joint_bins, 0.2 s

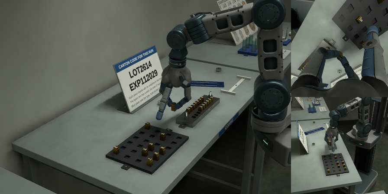R joints -41 62 0 117 10 58 10, 478 -43 995, 4 -11 -99, 77 -63 10, 9, tips 0 -13 156, 107 0 151, 0 15 157, -109 0 151. Torso joints 579. Base. Camera 706 1186 1604, -9 -90 -42, -99 11 -3

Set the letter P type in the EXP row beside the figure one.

129 146 104 156 134 118 104 0 128 128 128 129 128 127 128 128 128 128 128 128 128 128 128 128
